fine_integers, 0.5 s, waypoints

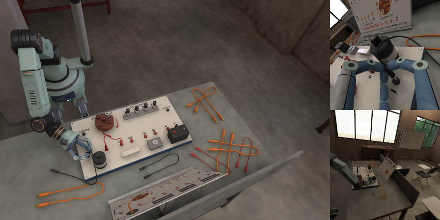R 622 81 76, 68 63 -38, 8 -57 -81, 8, tips 0 -11 131, 14 7 133, -10 3 131. Base. Camera 1153 115 1047, -52 32 -79, 40 91 10
62202,8128,7578,-20327,3420,-8511,828,0,-1107,13077,1353,652,13293,-975,338,13088,0,0,0

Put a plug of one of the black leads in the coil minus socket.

62239,8400,6863,-20328,3420,-8505,0,0,-846,12881,386,-1,12586,-295,422,12743,-4,16,-1
